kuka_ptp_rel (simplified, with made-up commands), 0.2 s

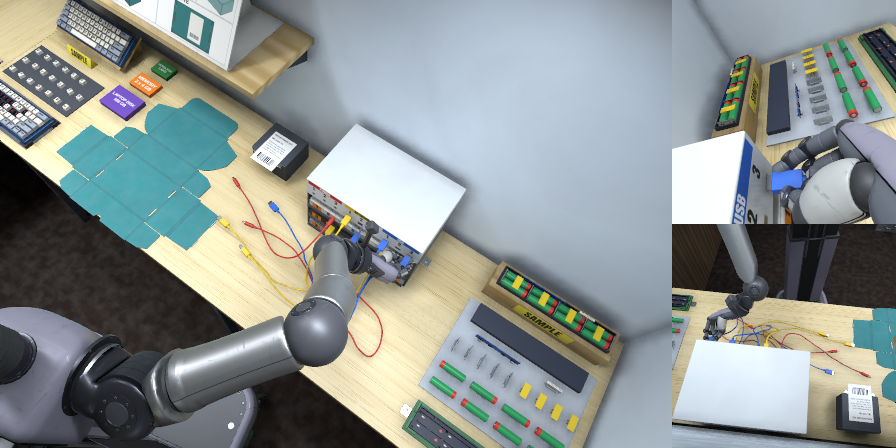R joints 129 51 11 99 47 63 40, 527 -470 194, 82 -35 -45, -51 -79 -33, 0, tips 1 44 97, 14 61 106, 5 38 53, -8 36 48. Torso joints 834. Base. Camera 81 -424 1130, 44 12 -89, 36 -93 5

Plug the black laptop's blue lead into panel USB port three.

PTP_REL {A1 -0.79, A2 -0.71, A3 0.77, A4 -0.92, A5 1.82, A6 1.00, A7 0.24}
